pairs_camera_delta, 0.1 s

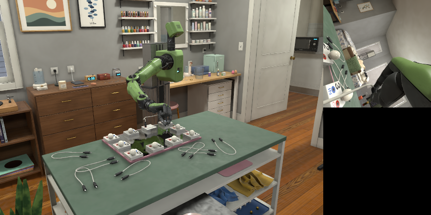R 28 76 1301, 22 79 -57, 76 -51 -41, 2, tips 15 34 124, 16 56 125, 7 44 66, -10 42 59. Base. Camera 1415, -2 -96 -29

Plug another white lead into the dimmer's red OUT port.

position x=+26 y=-10 z=-12 rotation rx=-2.0 ry=+4.2 rz=-5.1 grip=-2 thumb thumb_x=+1 thumb_y=+5 thumb_z=-1 index index_x=+1 index_y=-4 index_z=-1 middle middle_x=+0 middle_y=+0 middle_z=+0 ring ring_x=+0 ring_y=+0 ring_z=+0 | base forward=+0 left=+0 turn_left=+0.0
